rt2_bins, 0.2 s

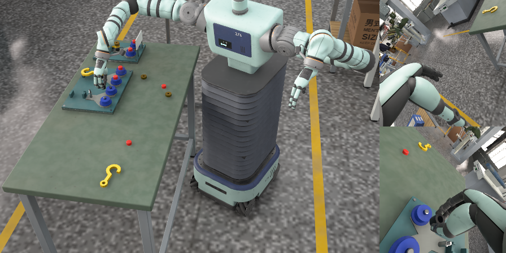R 543 -403 905, 0 1 -100, 98 21 0, 15, tips 12 24 105, 18 52 106, 3 52 105. L 392 427 1088, 0 0 -100, -100 0 0, 81, tips 13 10 103, 18 -89 104, 3 -89 105. Base. Camera 1575 824 2022, -60 -44 -66, -58 82 -2

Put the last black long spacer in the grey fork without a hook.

0 140 90 124 128 128 128 253 128 128 128 128 128 128 128 128 128 128 128 128 128 128 128 0 128 128 128 128 128 128 128 128 128 128 128 128
